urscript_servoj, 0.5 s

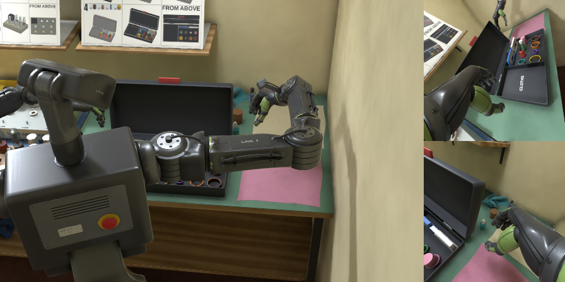R joints 94 105 -99 87 125 -51 -16, 374 -562 959, 10 42 -90, 99 -14 5, 44, tips 15 17 125, 21 76 125, 4 76 125, -12 77 122, -28 79 109. L joints 87 31 -84 101 97 -48 -12, 449 -45 991, 2 -17 -98, -19 97 -17, 55, tips 15 -12 124, 21 -82 125, 4 -82 126, -13 -82 122, -28 -85 109. Torso joints 400. Base. Camera -879 -81 1953, 75 -20 -63, -29 -96 -4
servoj([1.6361, 1.8322, -1.7224, 1.5115, 2.1778, -0.8958, -0.2836]) # right
rq_move(139) # right
set_thumb([0.015, 0.017, 0.125]) # right
set_index([0.021, 0.076, 0.125]) # right
set_middle([0.004, 0.076, 0.125]) # right
set_ring([-0.012, 0.077, 0.122]) # right
set_little([-0.028, 0.079, 0.109]) # right
servoj([1.5119, 0.5336, -1.4734, 1.7671, 1.6947, -0.8364, -0.2040]) # left
rq_move(108) # left
set_thumb([0.015, -0.012, 0.124]) # left
set_index([0.021, -0.082, 0.125]) # left
set_middle([0.004, -0.082, 0.126]) # left
set_ring([-0.013, -0.082, 0.122]) # left
set_little([-0.028, -0.085, 0.109]) # left
set_torso([0.400])
set_base([0.000, 0.000, 0.0000])

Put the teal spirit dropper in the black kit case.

servoj([1.6049, 1.6336, -1.8218, 1.3526, 2.3202, -0.8301, -0.3753]) # right
rq_move(138) # right
set_thumb([0.015, 0.018, 0.125]) # right
set_ring([-0.012, 0.078, 0.122]) # right
servoj([1.5122, 0.5339, -1.4735, 1.7684, 1.6941, -0.8362, -0.2028]) # left
set_index([0.021, -0.081, 0.125]) # left
set_middle([0.004, -0.081, 0.126]) # left
set_little([-0.027, -0.085, 0.109]) # left
set_base([0.000, 0.000, 0.0004])
